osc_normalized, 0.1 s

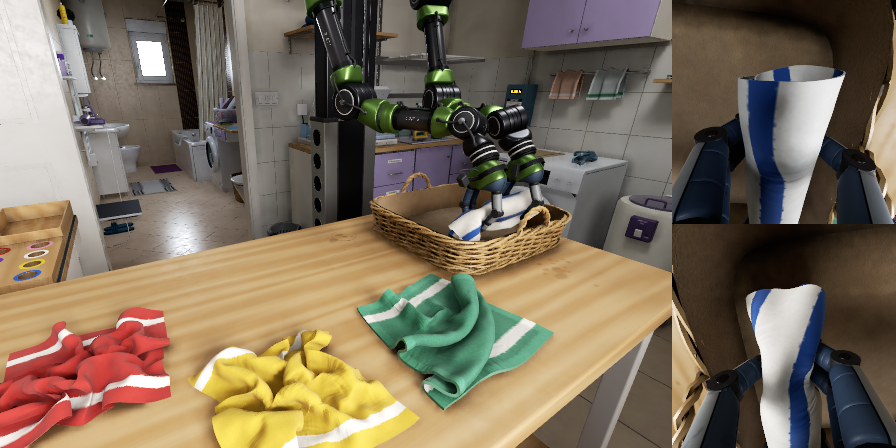R 618 -68 962, 0 0 -100, -100 0 0, 5, tips 0 -11 146, 12 11 147, -12 11 147. L 619 73 963, 0 0 -100, 100 0 0, 29, tips 0 23 146, 12 -22 147, -12 -23 147. Base. Camera 1115 -765 1263, -80 48 -36, 51 86 0

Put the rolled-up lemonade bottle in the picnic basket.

[-0.001, 0.002, -0.030, 0.000, 0.000, 0.000, 0.97, 0.000, 0.000, 0.000, 0.000, 0.000, 0.000, 0.000, 0.000, 0.000, 0.000, 0.000, -0.029, 0.000, 0.000, 0.000, 0.61, 0.000, 0.000, 0.000, 0.000, 0.000, 0.000, 0.000, 0.000, 0.000, 0.000, 0.000, 0.000]
